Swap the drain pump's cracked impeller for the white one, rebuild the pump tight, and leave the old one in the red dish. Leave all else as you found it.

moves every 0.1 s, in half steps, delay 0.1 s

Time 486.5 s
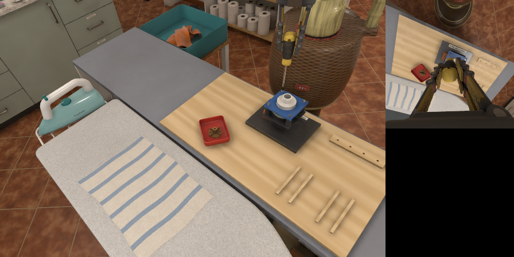C548 R556612418500600500597500476030e607505502

R498498499498374500500
R498498499498374500500
R498496500498374500500
R500496500498374500500
R500496500498382500500
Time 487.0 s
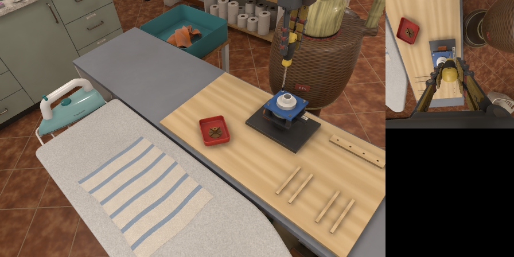C548 R555612417500600500574500567030e606505501

R500502500498422500500
R500506502
hold
R500502502500500500500
hold
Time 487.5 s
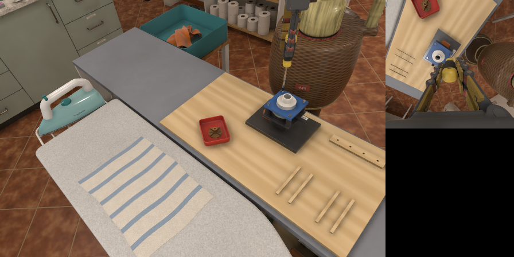C548 R556613417500600500516500599031e606505501

hold
R499502504500550500500
R499502506500598500500
R500502508500626500500
R500502508500628500500
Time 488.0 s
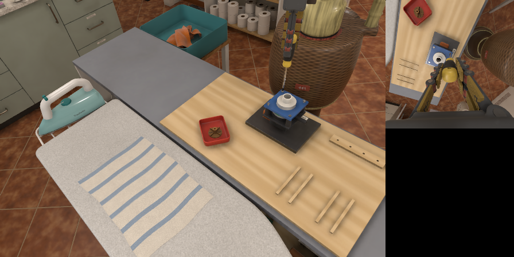C548 R555613417500600500545500589030e606505500

R499502506500628500500
R501502506502628500500
R501502506502628500500
R501502506500628500500
R504502507500628500500
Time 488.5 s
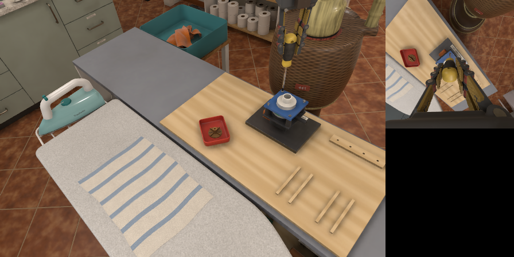C548 R556613418500600500600500502030e606505501

R503502505500628500500
R503502503502628500500
R503502503502628500500
R503502503502628500500
R503502503500630500500
